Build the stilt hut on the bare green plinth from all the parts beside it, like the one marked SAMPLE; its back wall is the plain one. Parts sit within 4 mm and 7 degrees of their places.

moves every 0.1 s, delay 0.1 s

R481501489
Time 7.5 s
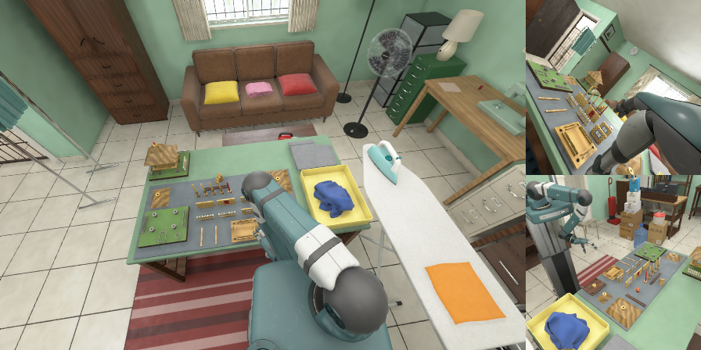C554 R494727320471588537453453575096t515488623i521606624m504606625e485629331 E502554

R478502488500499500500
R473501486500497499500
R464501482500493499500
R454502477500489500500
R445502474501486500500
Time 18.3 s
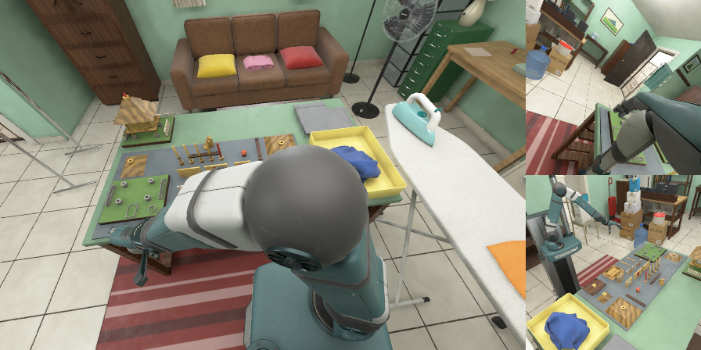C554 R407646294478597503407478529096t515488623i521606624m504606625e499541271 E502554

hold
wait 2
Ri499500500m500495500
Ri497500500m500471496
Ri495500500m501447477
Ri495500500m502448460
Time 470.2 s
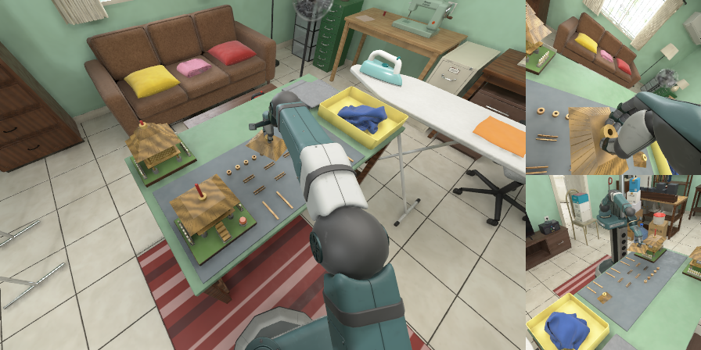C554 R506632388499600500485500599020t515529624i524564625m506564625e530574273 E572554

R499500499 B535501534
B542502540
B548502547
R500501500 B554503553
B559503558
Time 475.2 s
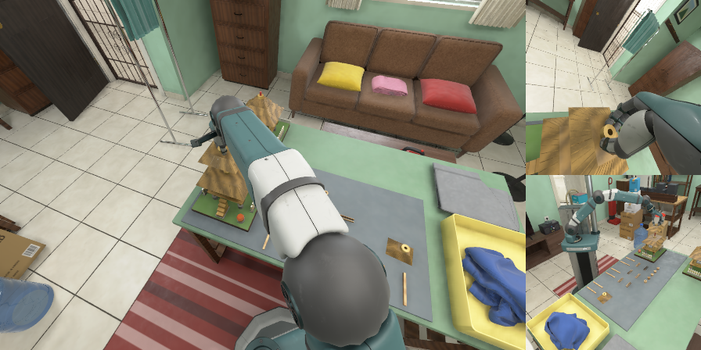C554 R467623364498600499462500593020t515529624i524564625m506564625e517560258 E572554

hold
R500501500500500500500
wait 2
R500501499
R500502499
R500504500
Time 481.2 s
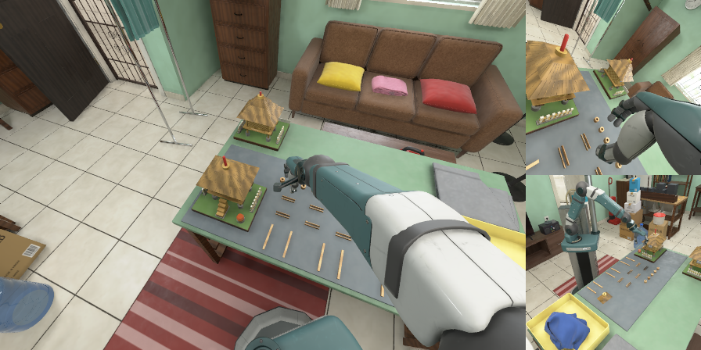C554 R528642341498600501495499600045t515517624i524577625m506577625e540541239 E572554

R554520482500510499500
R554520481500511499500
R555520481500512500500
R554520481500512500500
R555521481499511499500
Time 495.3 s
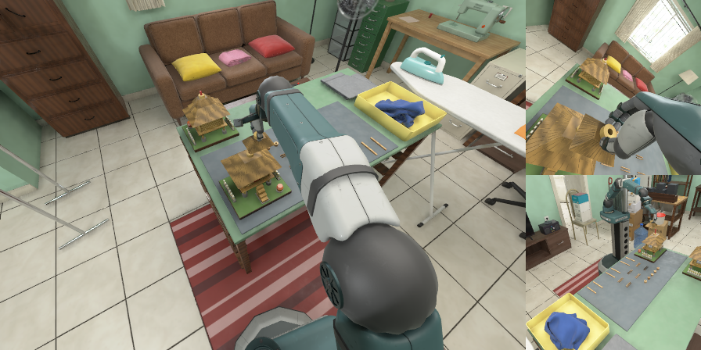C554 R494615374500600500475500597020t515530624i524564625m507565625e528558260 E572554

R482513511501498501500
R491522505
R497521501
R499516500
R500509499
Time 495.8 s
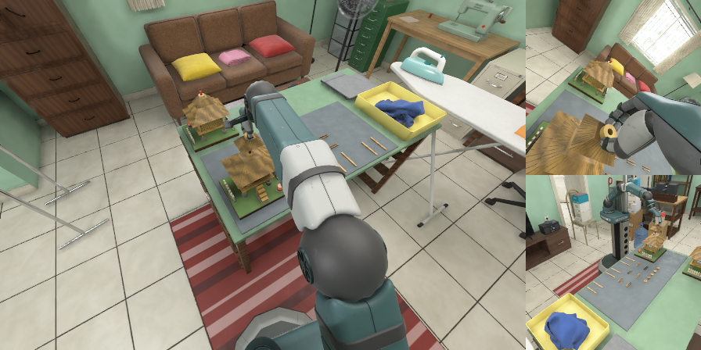C554 R488622379500600500473500596020t515530624i524564625m507565625e524567267 E572554

R500505499
hold
hold
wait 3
R501500499
hold
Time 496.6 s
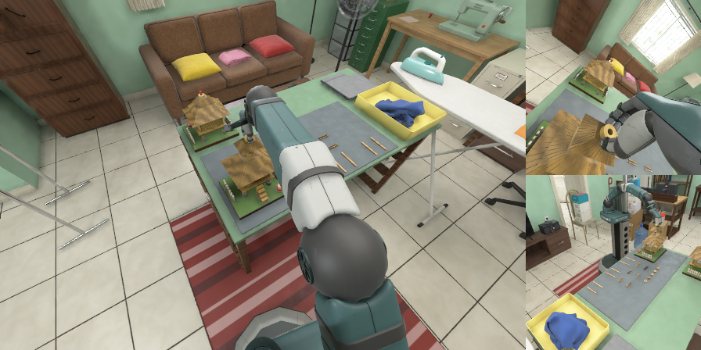C554 R488624379500600500473500596020t515530624i524564625m507565625e524567267 E572554

hold
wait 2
R501502499
R501504499
R501505500
R500506500
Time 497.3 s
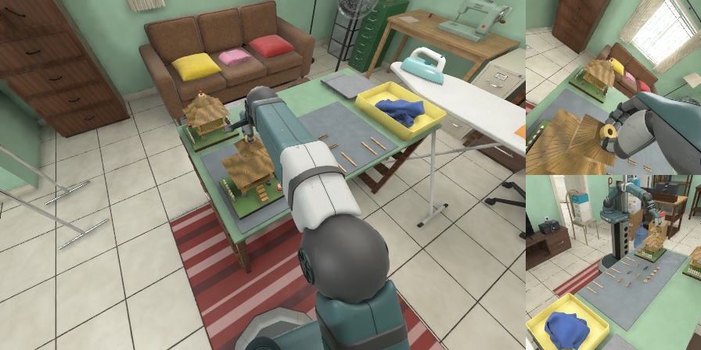C554 R488625378500600500473500596020t515530624i524564625m507565625e524567266 E572554

R500506499
R500506499
R500506499
R500507500
R500507500
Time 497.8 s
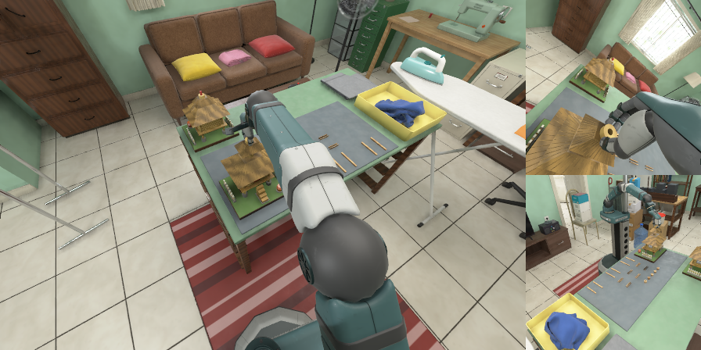C554 R488627378500600500473500596020t515530624i524564625m507565625e524567267 E572554

R501506500
R501506499
R500506499
R500505499
R500504500
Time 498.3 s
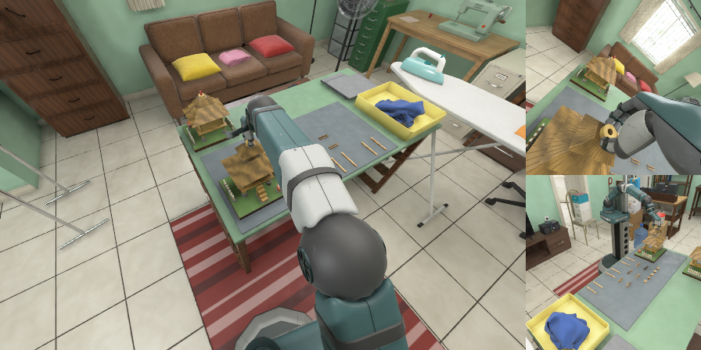C554 R488630378500600500473500596020t515530624i524564625m507565625e524567267 E572554

hold
hold
R500501499
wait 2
R500506500
R500511500
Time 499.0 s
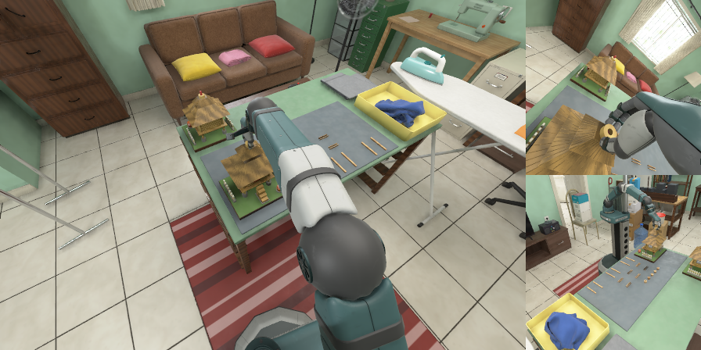C554 R488631378500600500473500596020t515530624i524564625m507565625e523568267 E572554

R500515500
R500513499
R500510499
R500506499t501510498i499495499m499494498
R500503500t500503499i500498499m500498499
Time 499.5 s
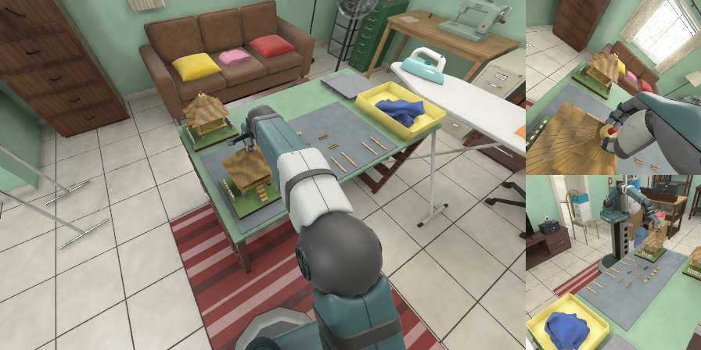C554 R488637378500600500473500596020t515530624i524564625m507565625e523569268 E572554

Rt500499500i500501500m500501500
Rt500497500i500503500m501503500
Rt500496500i500505500m500505500
Rt500490500i500510500m500510500
Ri500508500m500507500
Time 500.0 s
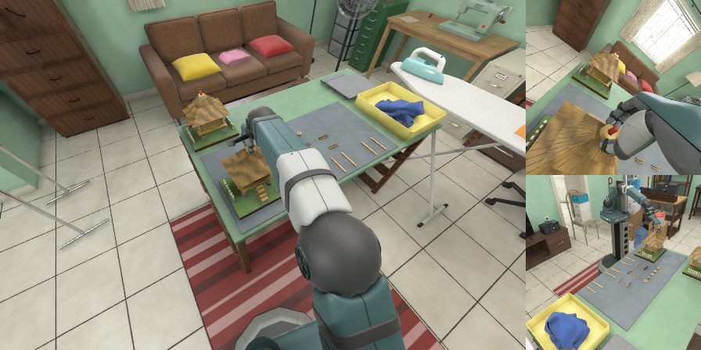C554 R488637379500600500473500596026t515527624i524568625m507568625e523569268 E572554

Rt500494500
hold
hold
R501500500
R501495500m500500501
R500487499
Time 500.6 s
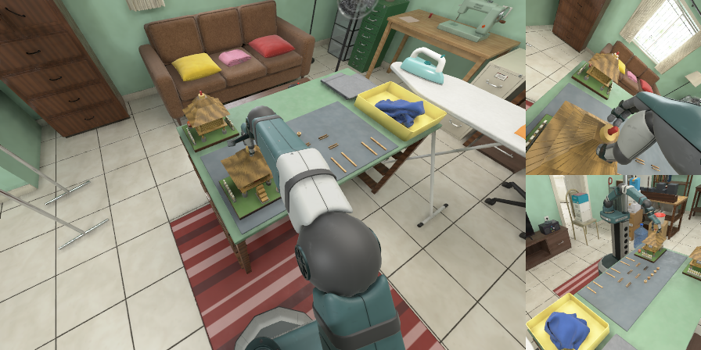C554 R488637379500600500473500596042t515518624i524575625m507575625e523569268 E572554

R501475497
R504467494t500494501i500506501m500507500
R511470485499501500500t500482501i500518501m500518500
R518479475t500483500
R526490464500502500500
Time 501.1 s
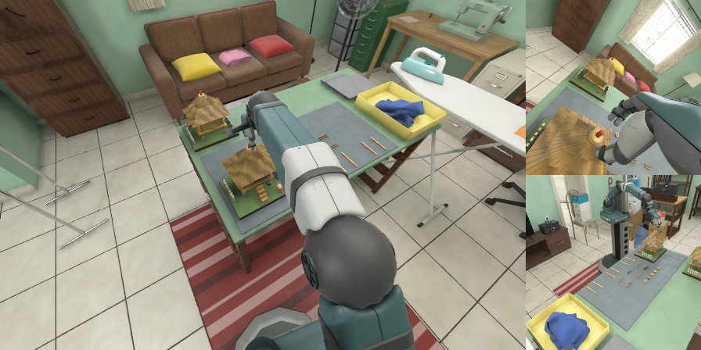C554 R490625376500600500474500597056t515512625i524583626m507583626e525563264 E572554

R532497457500503500500
R535500454499504500500
R535501454499504500500
R532501457499504500500
R529501462499504500500
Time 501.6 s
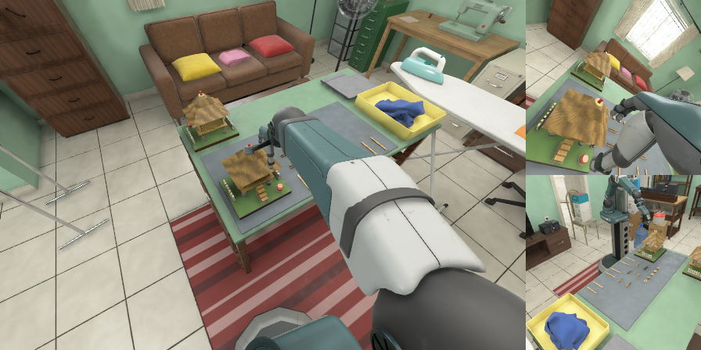C554 R505622355500600501479499598078t515500624i524593626m507593626e533545244 E572554

R522501472
R514502483499501499500
R507502493
hold
hold
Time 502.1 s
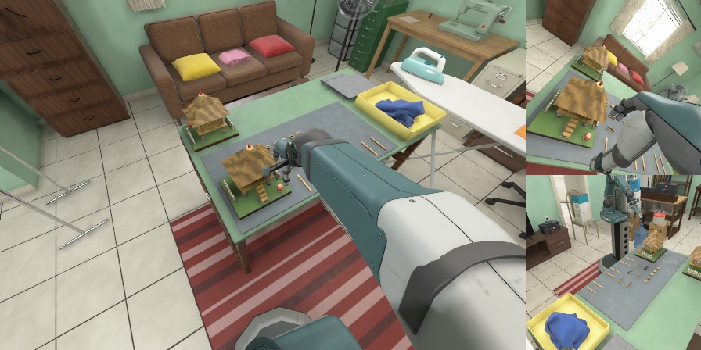C554 R515622342500600500483500599078t515500624i524593626m507593626e537539233 E572554

hold
hold
hold
hold
hold
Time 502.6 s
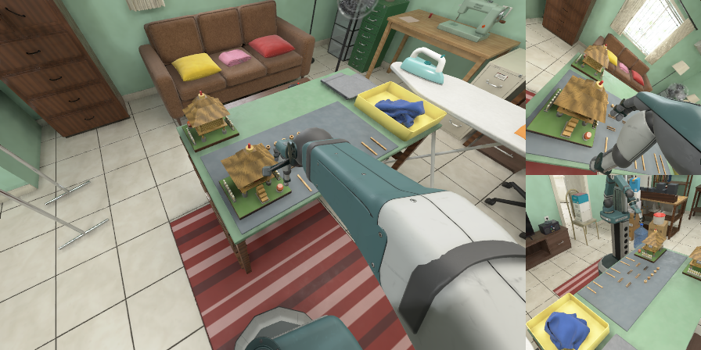C554 R515622342500600500483500599078t515500624i524593626m507593626e537539233 E572554

hold
hold
hold
hold
hold
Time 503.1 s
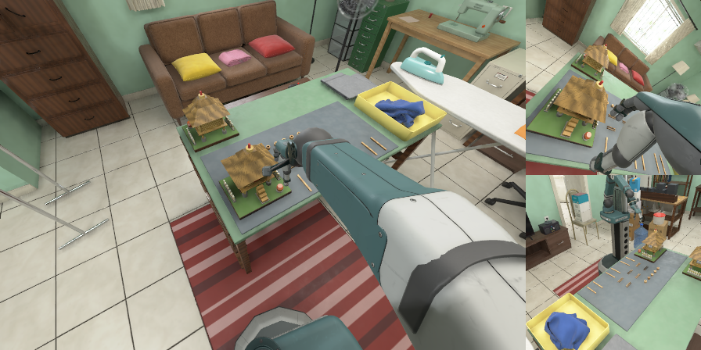C554 R515622342500600500483500599078t515500624i524593626m507593626e537539233 E572554

done
